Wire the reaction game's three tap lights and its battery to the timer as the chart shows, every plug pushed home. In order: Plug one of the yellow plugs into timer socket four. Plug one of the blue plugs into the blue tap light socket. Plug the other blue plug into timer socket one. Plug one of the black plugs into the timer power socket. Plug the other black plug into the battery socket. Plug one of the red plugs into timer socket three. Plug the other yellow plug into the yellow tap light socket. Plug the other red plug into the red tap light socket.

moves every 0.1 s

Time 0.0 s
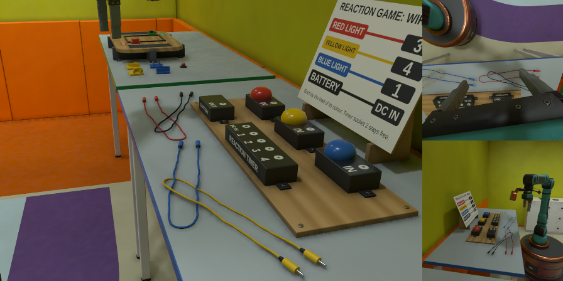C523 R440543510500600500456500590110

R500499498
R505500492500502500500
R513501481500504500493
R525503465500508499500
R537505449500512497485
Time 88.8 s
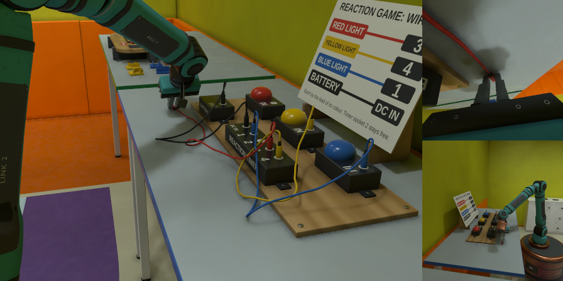C523 R471605561479576561405499468013

R494498496514520503500
R496498496516515503500
R498500496515509502500
R500501497512505502493
R500500498508502501493
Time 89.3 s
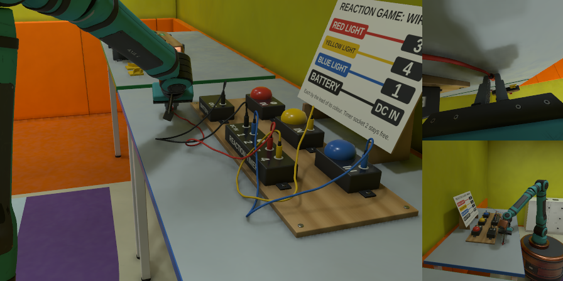C523 R470605560488563577401500484011

R500499499504501500488
R500500499
hold
hold
hold
R501486498
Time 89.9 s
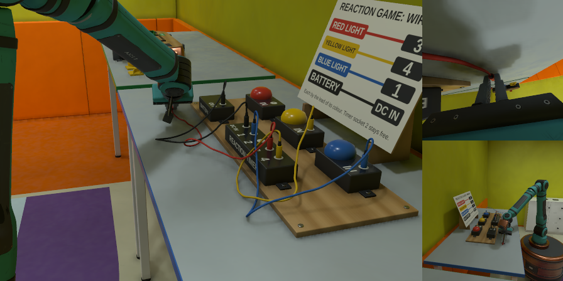C523 R470605560488561578401500485011

R504470497499498499500
R511448495498494494500
R518434493495488488500
R525430490492481479500
R531433488489475473500
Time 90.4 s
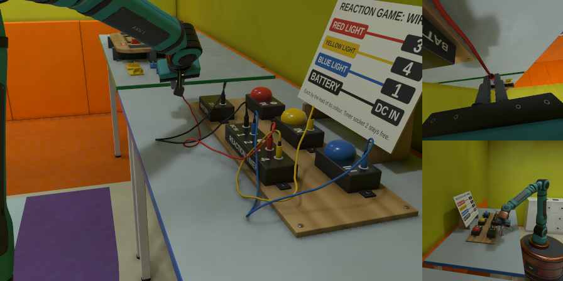C523 R476585558487567573405512472011

R535440487488470468500
R538445486487468466500
R541450485487467464500
R545455483486467464500
R549460482486467464500
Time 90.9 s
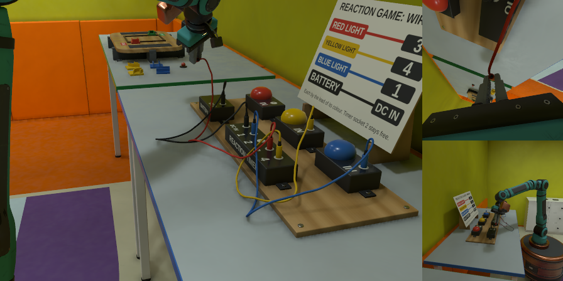C523 R489568553492581558433539437011

R552465481486467464500
R555472481486467464500
R558479480486467464500
R560488480486467464500
R560496479486466464500
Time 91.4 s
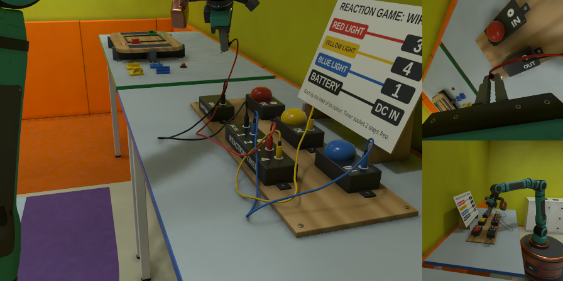C523 R512557546513590542495543410011

R560506479486466464500
R558515480486466463500
R556526481486467464500
R553536482487468465500
R548548483489472469500
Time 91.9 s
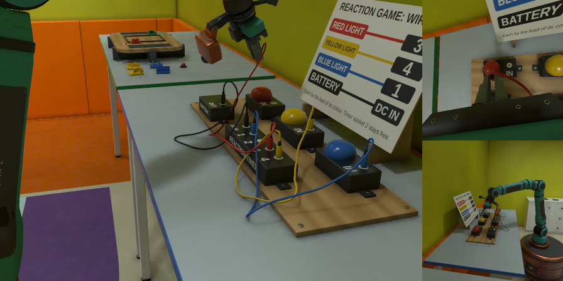C523 R534565539537585538549517415011

R541557486491477475500
R529557489494485483500
R518550493
R508533496
R502518497
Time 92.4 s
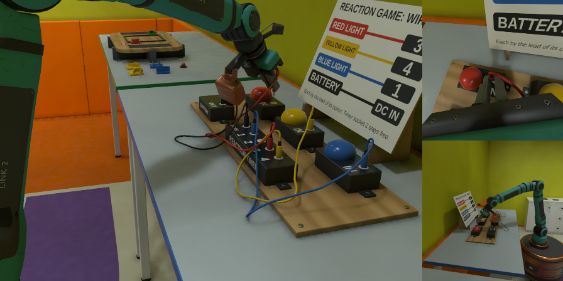C523 R544584536546579540565500424011

R500506498500499499500
hold
hold
R499499499500500500500
R500500499
R500503500
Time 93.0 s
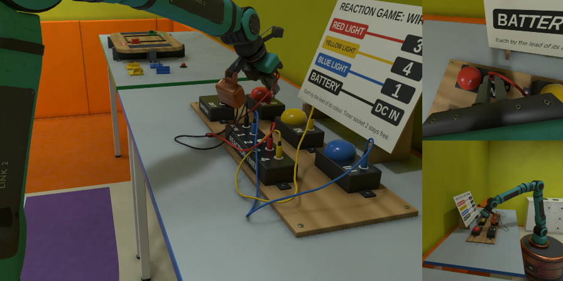C523 R544585536547579540565500424011

R501506500
R501507500
R501507500
R500505499
R500505499
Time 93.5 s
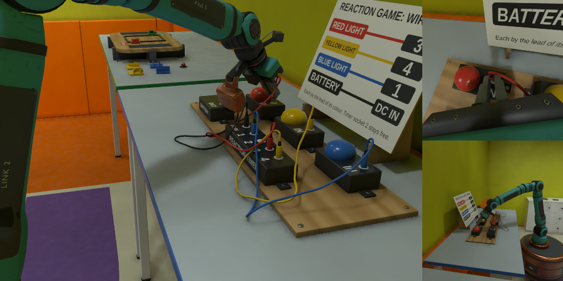C523 R544588536546579540565500424011

R499504499
R500504499
hold
hold
hold
R500504499
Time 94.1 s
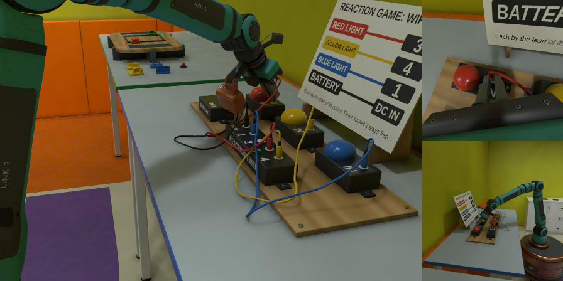C523 R544589536546579540565500424011

R500506499
R500509499
R500509499
R500510499
hold
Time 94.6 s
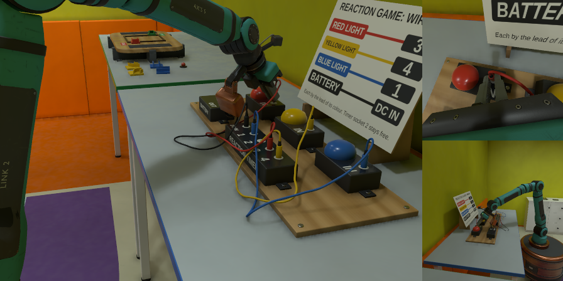C523 R544590536547578541565500424011

R500509499
hold
hold
R500504499
R500498499
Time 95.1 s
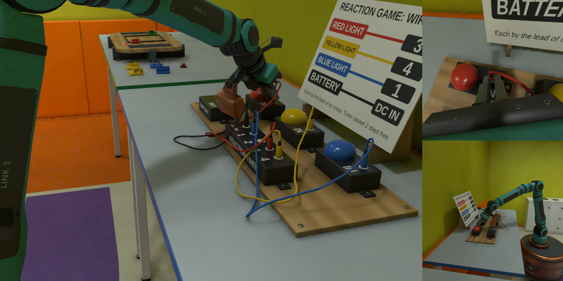C523 R544591536547579540565500424011

hold
R500495499
hold
hold
R499498499
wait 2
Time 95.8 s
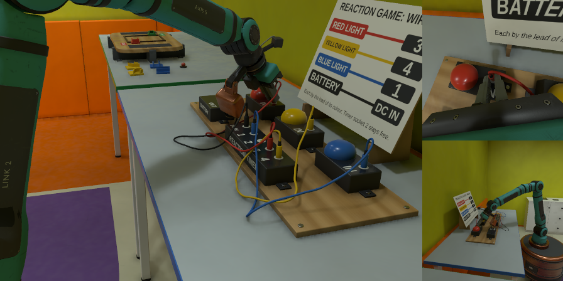C523 R544591536546579539565500424011

hold
R499498499500500500515
R500497499
R500496499
hold
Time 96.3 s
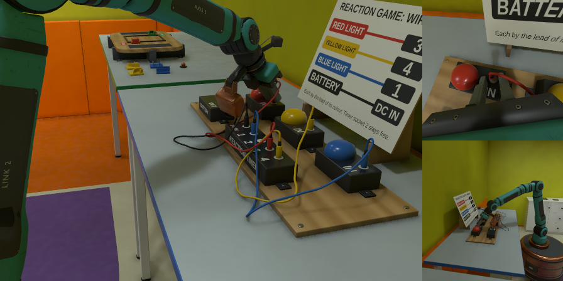C523 R544591536547579540565500424026

hold
hold
R500499499
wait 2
R495489495
R490478491
R484461486
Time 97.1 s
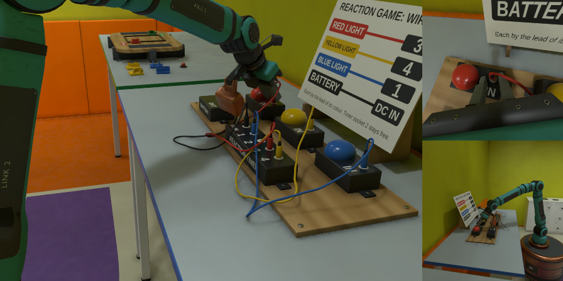C523 R543589536547579539565500424026

R481448483500500500506
R480437482
R480431482500500500520
R482429484
R485433486500500500505
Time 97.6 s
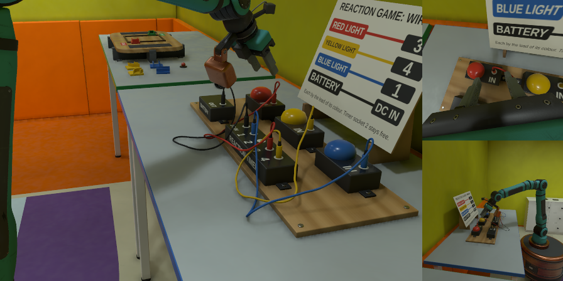C523 R536567529547579539565500424052

R489443490
R492456493
R495472495
R497485497
hold
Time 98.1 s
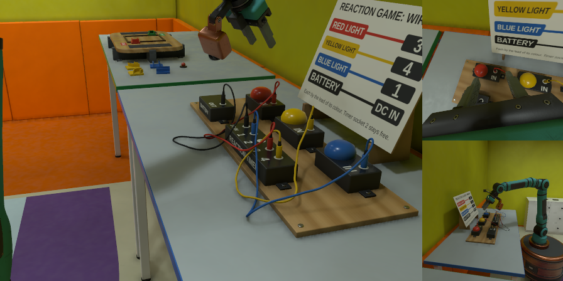C523 R533551527547579539565500424056

hold
hold
hold
hold
hold
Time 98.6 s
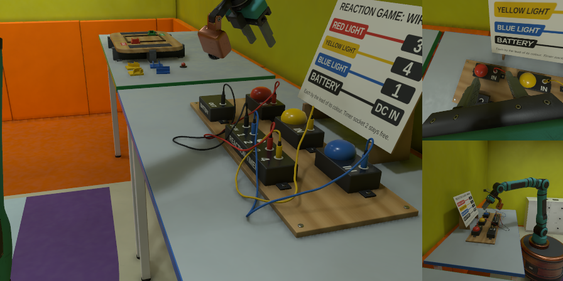C523 R533551527547579539565500424056

hold
hold
hold
hold
hold
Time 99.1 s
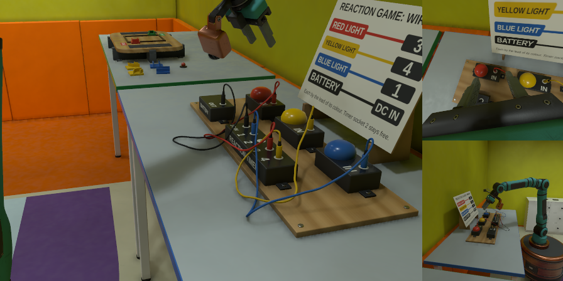C523 R533551527547579539565500424056

done
